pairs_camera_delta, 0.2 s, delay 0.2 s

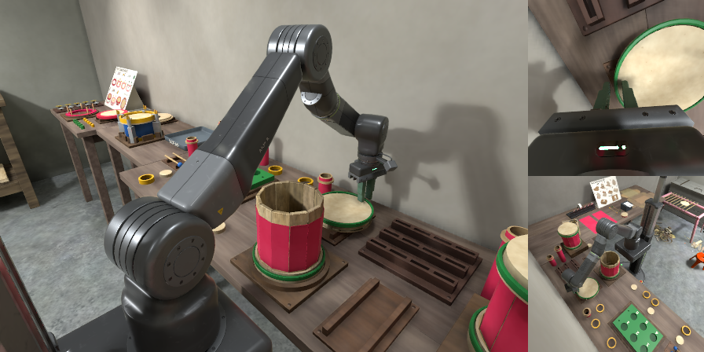R 318 64 963, 5 88 46, -89 25 -37, 21. Base. Camera 1401, -2 -90 -44

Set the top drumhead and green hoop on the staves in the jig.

position x=+0 y=-1 z=+0 grip=-21 | base forward=+0 left=+0 turn_left=+0.0
